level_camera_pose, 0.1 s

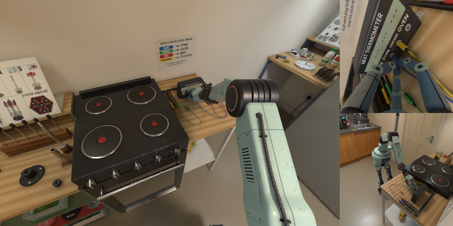R 148 616 744, -29 60 75, 22 80 -56, 0, tips 0 -2 147, 10 7 147, -8 6 147. Base. Camera 668, 0 73 68, 100 0 0
R537654436471560575522580444000t500500500i500500500m500500500 B500500500

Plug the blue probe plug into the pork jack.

R536653438471560575522580444000t500505497i491494496m508494495
